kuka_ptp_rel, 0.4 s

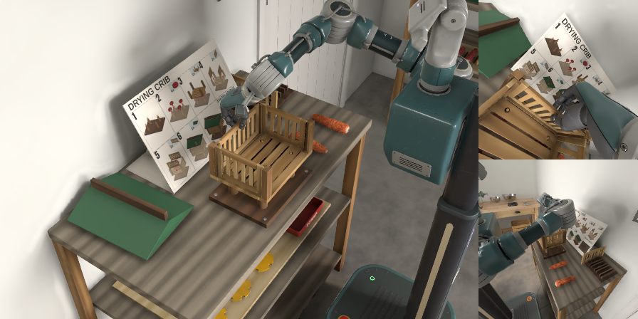R joints 107 -7 -93 84 72 -93 83, 500 206 1027, -3 -17 -99, 100 6 -4, 8, tips 15 36 125, 21 59 124, 4 58 122, -10 40 66, -21 39 60. Torso joints 645. Base. Camera -251 1228 2063, 43 -59 -68, -81 -58 -2

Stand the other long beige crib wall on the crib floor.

PTP_REL {A1 1.42, A2 7.77, A3 3.32, A4 3.39, A5 0.47, A6 3.83, A7 -12.87}
GRIP(29.0)
SET_thumb({thumb_x 0.0, thumb_y -10.4, thumb_z 0.0})
SET_index({index_x 1.5, index_y 7.7, index_z 1.1})
SET_middle({middle_x 1.5, middle_y 9.4, middle_z 2.2})
